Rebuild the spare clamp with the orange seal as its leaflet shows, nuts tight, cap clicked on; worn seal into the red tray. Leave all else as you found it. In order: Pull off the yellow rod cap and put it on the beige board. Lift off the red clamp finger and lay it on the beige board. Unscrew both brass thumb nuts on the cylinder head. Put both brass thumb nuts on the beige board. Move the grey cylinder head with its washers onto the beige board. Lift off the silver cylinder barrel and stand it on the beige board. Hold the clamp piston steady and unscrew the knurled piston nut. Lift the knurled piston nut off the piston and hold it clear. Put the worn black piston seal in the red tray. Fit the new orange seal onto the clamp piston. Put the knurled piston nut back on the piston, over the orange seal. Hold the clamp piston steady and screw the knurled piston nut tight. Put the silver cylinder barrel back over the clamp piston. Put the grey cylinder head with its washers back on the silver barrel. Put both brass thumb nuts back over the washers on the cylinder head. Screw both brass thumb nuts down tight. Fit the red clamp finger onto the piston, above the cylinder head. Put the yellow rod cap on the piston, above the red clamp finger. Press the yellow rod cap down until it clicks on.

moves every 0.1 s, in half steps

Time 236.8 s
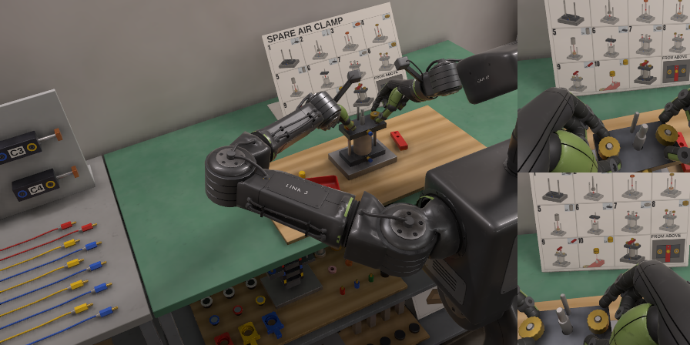C539 R552688531438578500499500600021t515522624i515572625m506543574r490540566l478539559e659649514 L533687525556579525541500409011t516471624i515436625m507456563r490458557l478459551e468645430

L502498501500524500500t501486496i503515495m500499499r500499499
L502498501500522500500t501484495i503518494e500496500
L502498501500522500500t500484495
L502498501500524500500t500483495i503518494
L503498499500524500500t499480493i503520492
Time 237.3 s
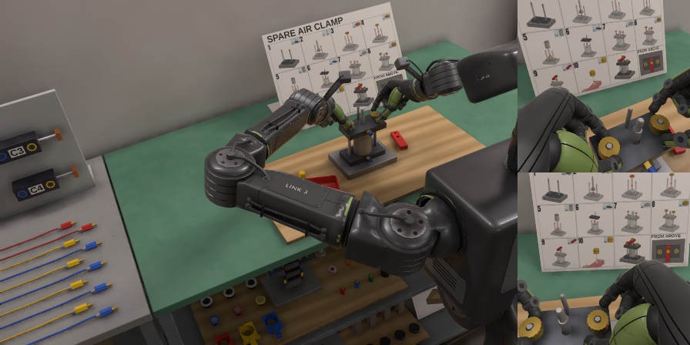C539 R552688531438578500499500600021t515522624i515572625m506543574r490540566l478539559e659649514 L533687525560579513521500402011t517471624i515436625m507455562r490458556l478459551e467645430

L503496499500524500500t499477492i504523491
L503496499500524500500
L503498499500522500500
L503498497500518500500
L501496496500514500500
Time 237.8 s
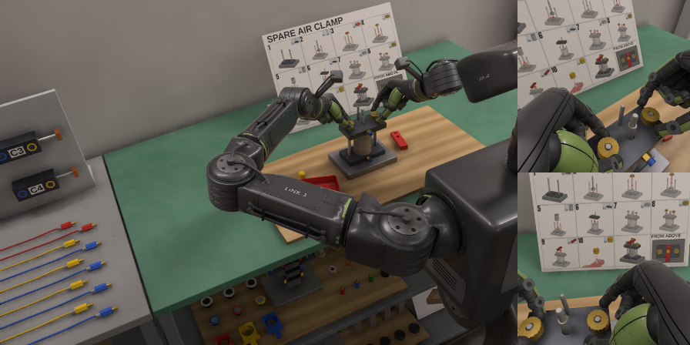C539 R552688531438578500499500600021t515522624i515572625m506543574r490540566l478539559e659649514 L534687525562579501501500400010t517470624i515437625m507455562r490458556l478459551e468650433

L497498497500510500500
L496498499500508500500
L496498499500508500500
L496498499500508500500
L496498499500512500500
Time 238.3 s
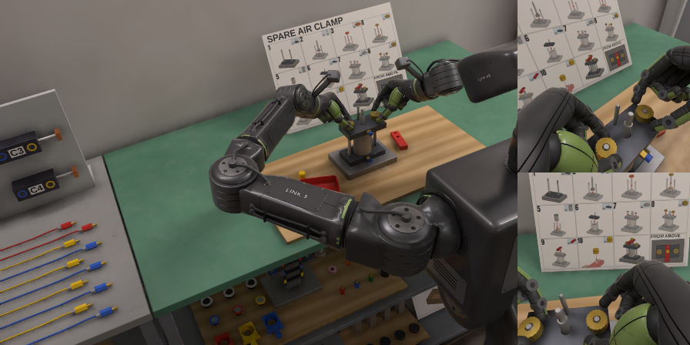C539 R552688531438578500499500600021t515522624i515572625m506543574r490540566l478539559e659649514 L534687525562578495492500400009t517470624i515437625m507455562r490458556l478459551e468653434

L496498499499518502500
L496498500499522502500t498478492i504523491
L496498500500522500500
L494498500500522500500
L494498500499524502500
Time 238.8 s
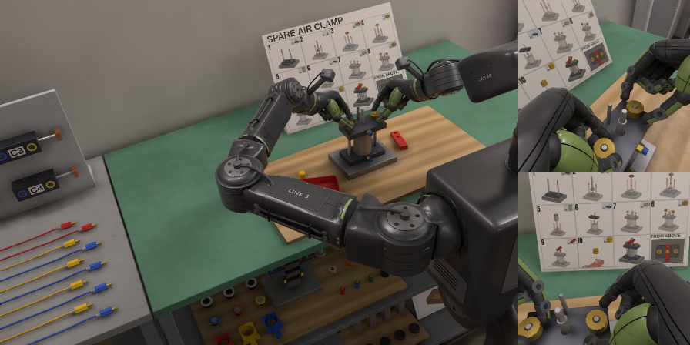C539 R552688531438578500499500600021t515522624i515572625m506543574r490540566l478539559e659649514 L535687525560579484473500404008t517469624i515438625m507455562r490458556l478459551e471657439

L490498503499522502500
L488498502500520500500e517504526
L488498502500518500500e516498519
L488498502500514500500t496479492e513500516
L488496502499508502500e510504513
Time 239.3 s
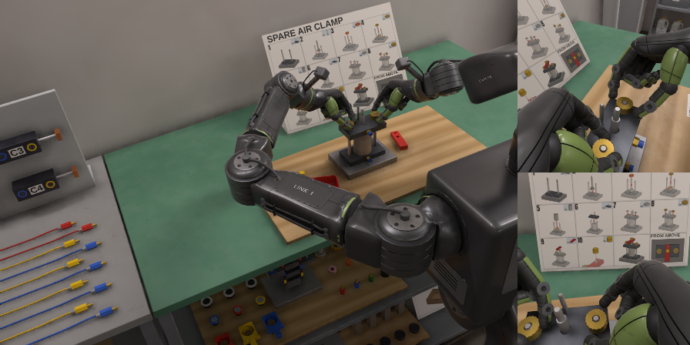C539 R552689531438578500499500600021t515522624i515572625m506543574r490540566l478539559e659650514 L535687525556578473456500410007t519468624i516439624m507455562r490458556l478459551e475659445

Le505500504
hold
hold
L499498497500500500500
hold
